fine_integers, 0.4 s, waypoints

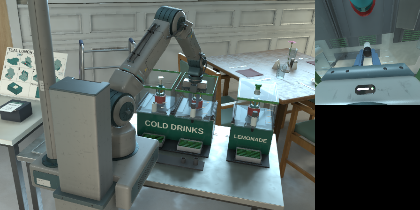R 607 -170 949, 0 -2 -100, 4 -100 1, 22. Base. Camera -857 -427 1620, 87 26 -42, 30 -95 3
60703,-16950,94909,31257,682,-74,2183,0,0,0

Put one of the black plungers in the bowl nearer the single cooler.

60710,-16948,94962,31256,679,-70,3583,0,0,2
